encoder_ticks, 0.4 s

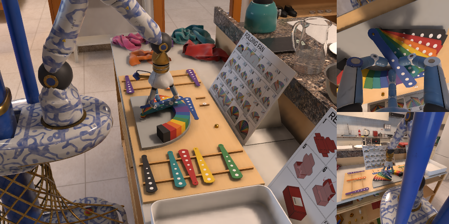R joints 13 18 15 125 -1 39 -39, 416 18 869, -2 7 -100, 75 66 3, 26, tips 0 -21 132, 20 11 133, -17 8 131. Torso joints 482. Base. Camera 216 -1170 1573, 16 84 -52, 98 -20 -2
2200,2250,2221,3470,2035,2492,1602,26,0,-21,132,20,11,133,-17,8,131,482,0,0,2048

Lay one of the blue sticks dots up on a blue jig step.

2199,2253,2220,3472,2033,2486,1604,11,0,-18,130,14,8,130,-14,8,129,482,0,0,2048
